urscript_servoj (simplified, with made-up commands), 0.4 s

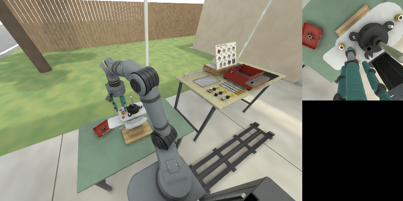R joints 15 -37 17 85 -28 93 -9, 540 94 357, 0 1 -100, 6 -100 -1, 51. Torso joints 644. Base. Camera 15 131 864, 66 -34 -67, -45 -89 0
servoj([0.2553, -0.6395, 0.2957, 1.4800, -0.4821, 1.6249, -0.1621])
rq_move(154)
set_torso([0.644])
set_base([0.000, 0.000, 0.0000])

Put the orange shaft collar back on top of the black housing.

servoj([0.2535, -0.6362, 0.3014, 1.5007, -0.4690, 1.5927, -0.0883])
rq_move(182)
set_base([0.000, 0.000, 0.0005])
